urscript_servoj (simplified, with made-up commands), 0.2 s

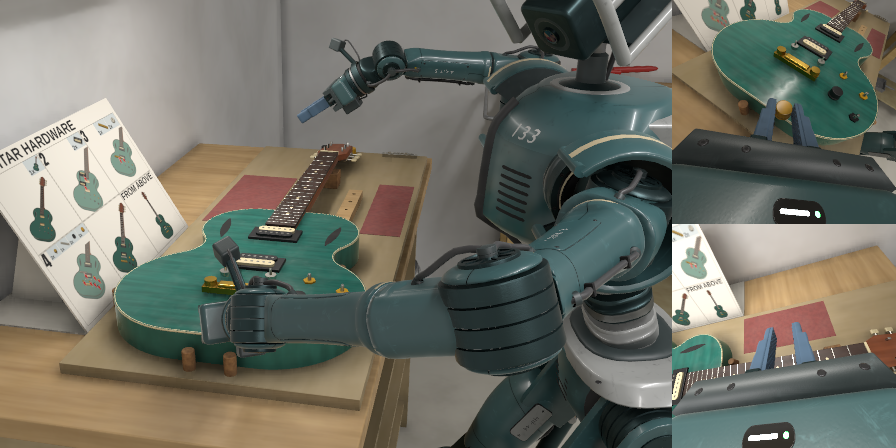R joints 90 109 -84 117 -110 44 28, 432 -540 209, 80 -16 -57, -20 -98 0, 23. L joints 101 57 -121 104 -19 27 -82, 493 124 107, 24 -84 -49, -96 -28 1, 23. Torso joints 382. Base. Camera 357 994 616, 1 -92 -39, -100 -1 1
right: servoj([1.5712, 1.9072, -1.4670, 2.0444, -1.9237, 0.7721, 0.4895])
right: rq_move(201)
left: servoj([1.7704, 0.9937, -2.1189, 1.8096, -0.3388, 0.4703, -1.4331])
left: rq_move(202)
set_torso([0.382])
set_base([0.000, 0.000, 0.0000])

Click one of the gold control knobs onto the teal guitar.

right: servoj([1.5723, 1.9072, -1.4637, 2.0435, -1.9194, 0.7753, 0.4862])
left: servoj([1.7742, 0.8600, -2.0667, 1.7210, -0.2594, 0.5700, -1.4770])
left: rq_move(255)
set_torso([0.381])
set_base([0.000, 0.000, -0.0001])
